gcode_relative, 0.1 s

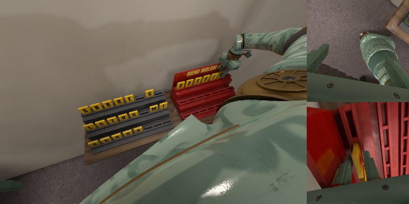R 262 -732 958, 0 0 -100, -94 33 0, 23. L 312 328 1070, 0 0 -100, 0 -100 0, 110. Base. Head -38 56. Camera 94 -44 1455, 44 -34 -83, -61 -79 0

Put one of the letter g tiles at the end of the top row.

T1 G91 G1 X-0.2 Y0.3 Z5.2
